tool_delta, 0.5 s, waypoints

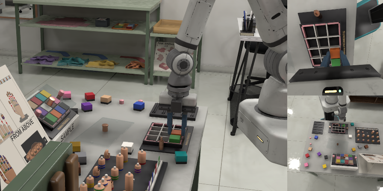R 118 580 1377, 1 100 1, 98 0 -19, 30. Camera 606, 1 32 95, 100 -3 0

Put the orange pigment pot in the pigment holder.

R500501503500498500470
